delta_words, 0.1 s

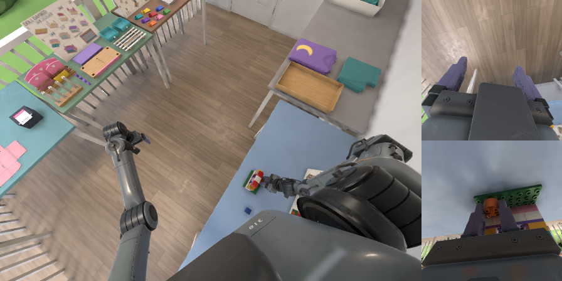R 331 936 47, -31 93 20, -55 0 -83, 30. L -397 751 226, 0 100 0, 85 0 53, 94. Base. Camera 1731, 0 95 32, 100 0 0

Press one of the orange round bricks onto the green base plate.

R down 6 close 30 B500500500
